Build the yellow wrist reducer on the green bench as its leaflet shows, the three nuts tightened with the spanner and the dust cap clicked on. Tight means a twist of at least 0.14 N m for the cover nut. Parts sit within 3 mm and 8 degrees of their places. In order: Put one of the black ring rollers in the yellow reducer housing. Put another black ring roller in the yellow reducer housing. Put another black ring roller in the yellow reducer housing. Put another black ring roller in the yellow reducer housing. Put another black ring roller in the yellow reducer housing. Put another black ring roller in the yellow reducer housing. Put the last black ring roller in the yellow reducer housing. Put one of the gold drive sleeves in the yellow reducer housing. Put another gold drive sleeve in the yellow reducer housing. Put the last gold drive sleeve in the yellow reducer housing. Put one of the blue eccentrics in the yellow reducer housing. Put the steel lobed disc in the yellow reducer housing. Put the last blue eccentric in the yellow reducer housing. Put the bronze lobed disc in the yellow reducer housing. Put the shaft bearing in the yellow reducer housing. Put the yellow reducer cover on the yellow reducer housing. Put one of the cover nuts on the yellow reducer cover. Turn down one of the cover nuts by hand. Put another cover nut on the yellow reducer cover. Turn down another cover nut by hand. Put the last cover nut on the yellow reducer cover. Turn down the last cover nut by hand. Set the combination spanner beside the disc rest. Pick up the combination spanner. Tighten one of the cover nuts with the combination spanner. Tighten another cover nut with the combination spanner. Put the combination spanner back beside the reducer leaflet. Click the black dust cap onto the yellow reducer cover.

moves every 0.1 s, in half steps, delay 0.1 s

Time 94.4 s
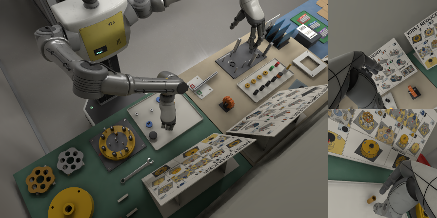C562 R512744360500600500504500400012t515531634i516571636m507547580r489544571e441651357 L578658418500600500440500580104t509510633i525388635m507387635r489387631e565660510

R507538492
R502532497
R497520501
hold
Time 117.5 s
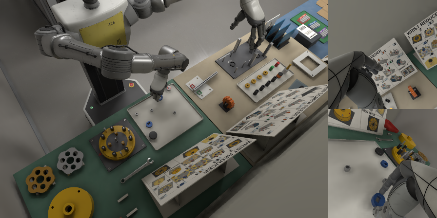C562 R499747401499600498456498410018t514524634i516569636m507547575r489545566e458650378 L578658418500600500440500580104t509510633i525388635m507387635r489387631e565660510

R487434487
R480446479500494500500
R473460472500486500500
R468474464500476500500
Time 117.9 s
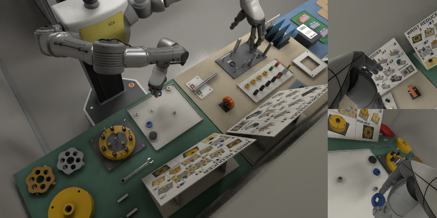C562 R497735398499600498459498409018t514524634i516569636m507547575r489545566e451642374 L578658418500600500440500580104t509510633i525388635m507387635r489387631e565660510

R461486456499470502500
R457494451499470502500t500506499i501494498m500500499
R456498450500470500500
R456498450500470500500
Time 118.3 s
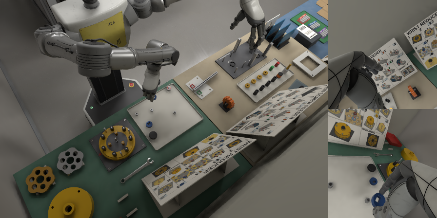C562 R490732389499600497476497403018t514524634i517569636m507547575r489545566e443638367 L578658418500600500440500580104t509510633i525388635m507387635r489387631e565660510

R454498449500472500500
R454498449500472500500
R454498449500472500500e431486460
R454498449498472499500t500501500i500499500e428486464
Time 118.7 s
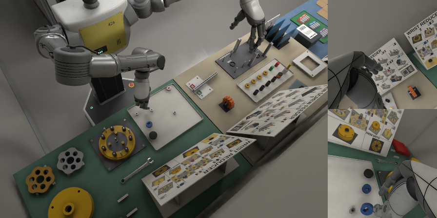C562 R481732378500600498498498400010t515529633i517564634m507547574r489545566e430635357 L578658418500600500440500580104t509510633i525388635m507387635r489387631e565660510

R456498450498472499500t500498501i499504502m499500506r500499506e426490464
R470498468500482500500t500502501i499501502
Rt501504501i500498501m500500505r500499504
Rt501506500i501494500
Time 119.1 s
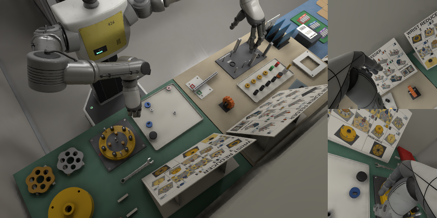C562 R473732369501600498516498401011t515529634i517566636m506547579r489544571e415632351 L578658418500600500440500580104t509510633i525388635m507387635r489387631e565660510

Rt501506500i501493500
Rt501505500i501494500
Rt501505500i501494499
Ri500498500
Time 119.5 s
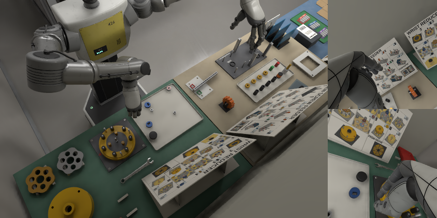C562 R473732369501600498516498401000t516537634i518558636m507547580r489543571e415632351 L578658418500600500440500580104t509510633i525388635m507387635r489387631e565660510

R502498513500506500500t500498500i499508500
R511496532500514500500t499494500i498512500
R520496556503522499500t498490500i498514499
R527494575503530499500t498489500i499513500
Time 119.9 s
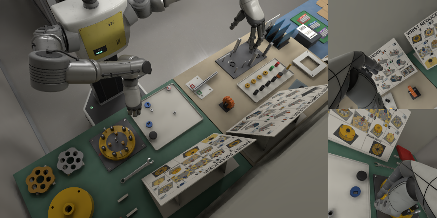C562 R474732372500600498511498401002t516536634i517563636m507547580r489543571e419632352 L578658418500600500440500580104t509510633i525388635m507387635r489387631e565660510

R526498577502536501500t498489500i499512500
R522506567502536501500t499492500i500509500
R518526555503528499500
R514546543503516499500
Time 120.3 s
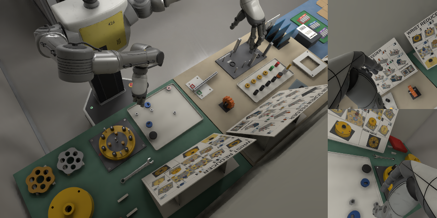C562 R481733388500600499484499401024t514523634i516579635m507547580r489543571e438637363 L578658418500600500440500580104t509510633i525388635m507387635r489387631e565660510

R508554528
R501550514e532534510
R497532505e516520505
R497512501
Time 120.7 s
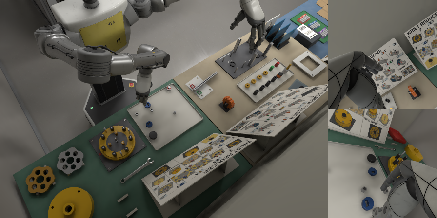C562 R483742393500600500480500402025t514522634i516580635m507547580r489543571e445643365 L578658418500600500440500580104t509510633i525388635m507387635r489387631e565660510

hold
hold
L497498501
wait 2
R501510498498502499500
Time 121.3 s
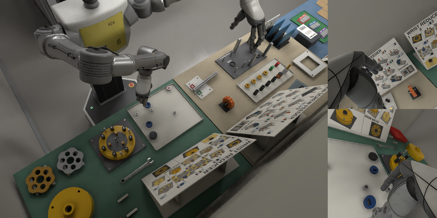C562 R483744393500600500480500402025t514522634i516580635m507547580r489543571e445643366 L578658418500600500440500580104t509510633i525388635m507387635r489387631e565660510

R505526496496502500500
R505538496
R501542498497500501500
R498536499
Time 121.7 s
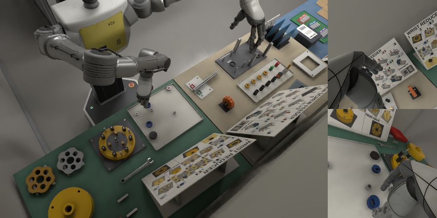C562 R484750392500600498479498402025t514522634i516580635m507547580r489543571e449649367 L578658418500600500440500580104t509510633i525388635m507387635r489387631e565660510

R497526501
R497514501
Rt500499500
hold
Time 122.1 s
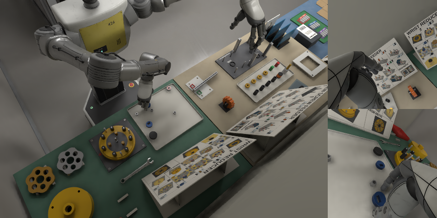C562 R484754393500600498479498402025t514523634i516580635m507547580r489543571e450651367 L578658418500600500440500580104t509510633i525388635m507387635r489387631e565660510

hold
Rt500498500
hold
hold
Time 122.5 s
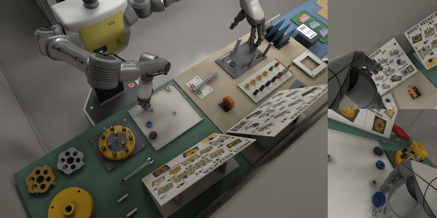C562 R484754392500600498479498402026t514522634i516580635m507547580r489543571e450651367 L578658418500600500440500580104t509510633i525388635m507387635r489387631e565660510

R497502501
R497500501t500500501i500499500
R497498501t501503501i500495500
Rt501504500
Rt501505500i500495500
Rt501505500i500495500
Rt501504500i500495500
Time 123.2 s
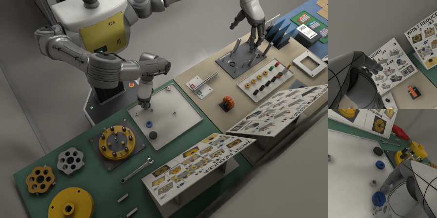C562 R484754392500600498479498402019t514525634i517574635m507547580r489543571e450651367 L578658418500600500440500580104t509510633i525388635m507387635r489387631e565660510

Rt501505500i500495500
Rt500501500i500499500
Rt500505499i500496499m500500499r500500499
Rm500500497r500500497
Rt500506499i500494499m500500496
R498494499r500500497
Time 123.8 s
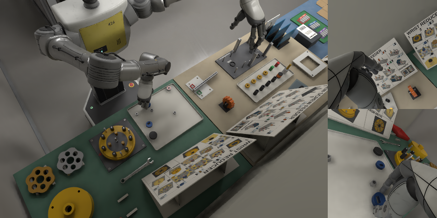C562 R484754392500600498479498402017t515526634i516572636m507547578r489543569e450651367 L578658418500600500440500580104t509510633i525388635m507387635r489387631e565660510

R498488499500504500500m500500497r500501497
R497488501500528500500m500500497
R497494501500556500500
R497498501499570497500
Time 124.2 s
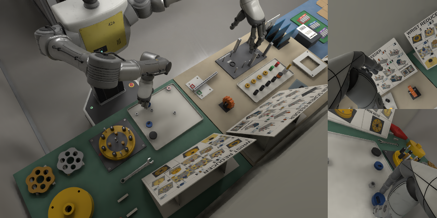C562 R484753392499600498467498406017t515526634i516571636m507547574r489544566e451652367 L578658418500600500440500580104t509510633i525388635m507387635r489387631e565660510

R497500501499570497500
R497498501499570497500
R497500501500566500500
R498504499500542500500
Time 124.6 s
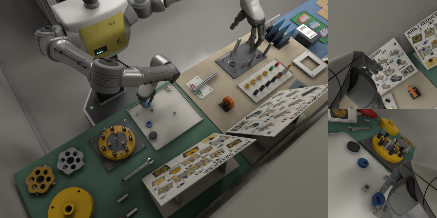C562 R484753392500600497424498435017t515526634i516571636m507547574r489544566e451659364 L578658418500600500440500580104t509510633i525388635m507387635r489387631e565660510

R496510500e504512500
R497506501501502498500
hold
hold
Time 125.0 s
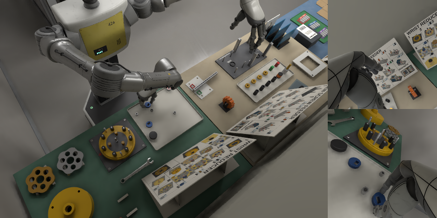C562 R484754392499600497417498445017t515526634i516571636m507547574r489544566e451660364 L578658418500600500440500580104t509510633i525388635m507387635r489387631e565660510

Rt500506499
Rt500504499i501496499
Rt500501500i500499500
Rt500499500i500501500
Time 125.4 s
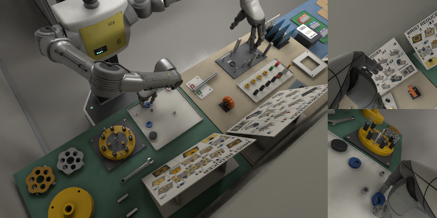C562 R484754392500600498417498445017t515526634i516571636m507547574r489544566e451660364 L578658418500600500440500580104t509510633i525388635m507387635r489387631e565660510

hold
Rt500499500i500501500
Rt500499500i500501500
Rt500497500i500503500
Rt499494500i500508500m500500502r500500502
Rt499496500m500499503r500499503
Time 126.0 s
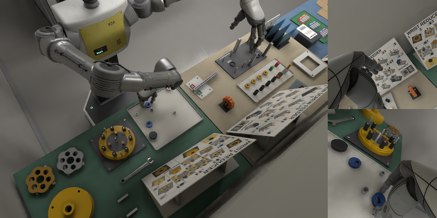C562 R484754392500600498417498445020t514524634i516574636m507547574r489544566e451660364 L578658418500600500440500580104t509510633i525388635m507387635r489387631e565660510

Rt500499500m500500505r500499504
hold
Rm499501503r500500502
R497498501i500499500
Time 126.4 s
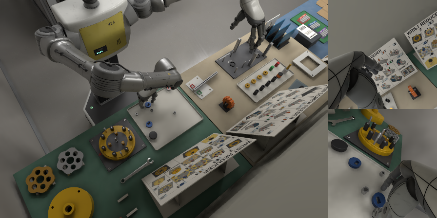C562 R484754392500600498417498445027t514521634i516581636m507547578r489543570e451660364 L578658418500600500440500580104t509510633i525388635m507387635r489387631e565660510

R497488501m500500501r500500501
R497478501500494500500
R497482501500462500500
R496492500499426502500
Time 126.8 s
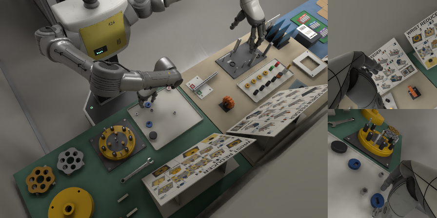C562 R484752392500600498417498444027t514521634i516580636m507547580r489543571e451658364 L578658418500600500440500580104t509510633i525388635m507387635r489387631e565660510

R497498501499408502500
R496496502501410503500
R495488504499442502500
R494480506500478500500
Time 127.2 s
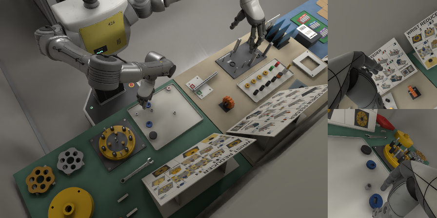C562 R484751392499600498468498405027t514521634i516580636m507547580r489543571e450650366 L578658418500600500440500580104t509510633i525388635m507387635r489387631e565660510

R496476507
R497476505
R495486504
R496494502
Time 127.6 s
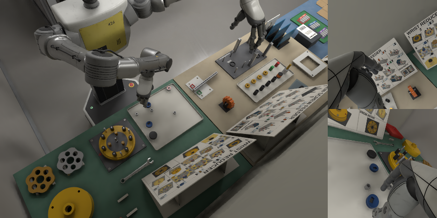C562 R484747393500600498472498404027t514521634i516580636m507547580r489543571e448647367 L578658418500600500440500580104t509510633i525388635m507387635r489387631e565660510

hold
hold
R500516496
R504532493499502502500
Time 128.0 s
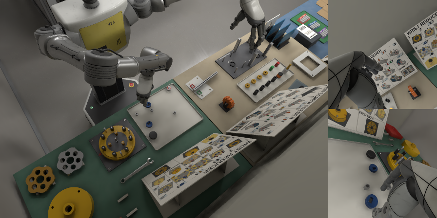C562 R484746394500600498472498404027t514521634i516580636m507547580r489543571e448647367 L578658418500600500440500580104t509510633i525388635m507387635r489387631e565660510

R503540495
R499536497e516524508
R498522499
hold
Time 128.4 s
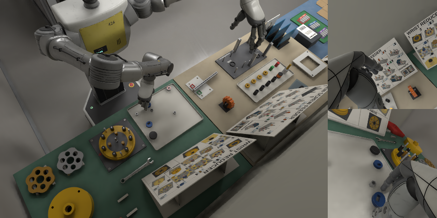C562 R484754393499600498471497404027t514521634i516580636m507547580r489543571e451652367 L578658418500600500440500580104t509510633i525388635m507387635r489387631e565660510

hold
Rt501504500i500494500
Rt501505500i500493500
Ri500493499
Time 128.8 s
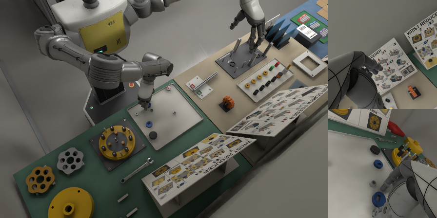C562 R484754393499600498471498404025t514521634i516577636m507547580r489543571e451652367 L578658418500600500440500580104t509510633i525388635m507387635r489387631e565660510

Rt501506500i500493500
Ri500493500
Rt501506500i500494500
Rt500503499i500497499
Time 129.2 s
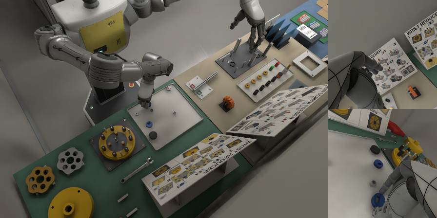C562 R484754393499600498471498404019t514523635i516569636m507547580r489543571e451652367 L578658418500600500440500580104t509510633i525388635m507387635r489387631e565660510

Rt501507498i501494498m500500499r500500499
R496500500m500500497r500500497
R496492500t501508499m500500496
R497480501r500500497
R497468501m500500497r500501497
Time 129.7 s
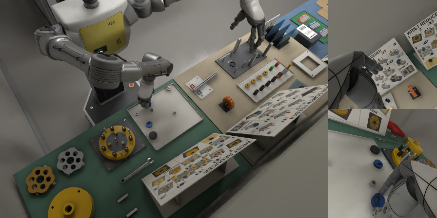C562 R484754392499600498471498404018t514523634i517568635m507547577r489543569e451652367 L578658418500600500440500580104t509510633i525388635m507387635r489387631e565660510

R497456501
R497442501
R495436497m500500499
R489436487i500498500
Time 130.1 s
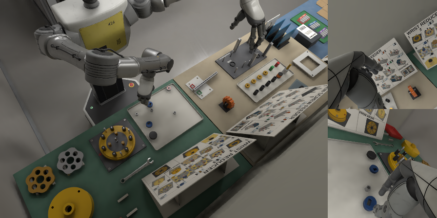C562 R484743393499600497471497404010t515529633i517564634m507547574r489544566e447643367 L578658418500600500440500580104t509510633i525388635m507387635r489387631e565660510

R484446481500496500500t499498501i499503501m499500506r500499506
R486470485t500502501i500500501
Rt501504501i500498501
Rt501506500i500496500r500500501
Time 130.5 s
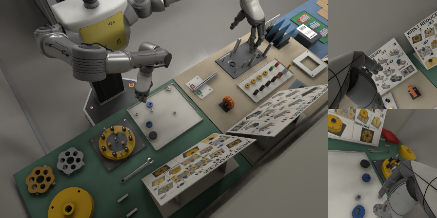C562 R482735389499600498473497404011t515529634i517565635m506547579r489543571e441638365 L578658418500600500440500580104t509510633i525388635m507387635r489387631e565660510

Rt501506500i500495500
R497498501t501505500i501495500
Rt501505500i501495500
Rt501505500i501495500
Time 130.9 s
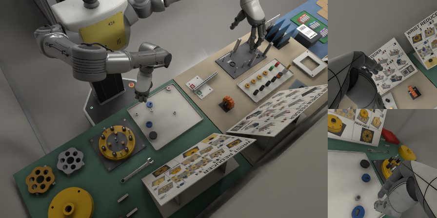C562 R482735389499600497473497404001t516536634i517560636m506547580r489543572e441639365 L579658418500600500440500580104t509510633i525388635m507387635r489387631e565660510

Rt501502500i500499500
R501506503t500497500i499508500
R503516507501498498500t499493500i498512500
R505522508503496499500t498490500i498514500
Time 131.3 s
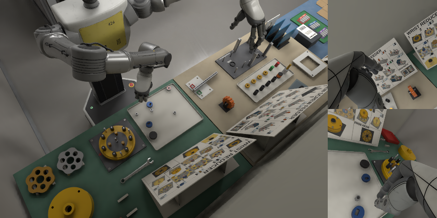C562 R483736390499600497473497404000t517538634i518560636m506547580r489543572e442640365 L578658418500600500440500580104t509510633i525388635m507387635r489387631e565660510

R505522508503496499500t498489500i499513500
R505522508501496498500t498489500i499512500
R505522508501496498500t499491500i500509500
R506524509501496498500
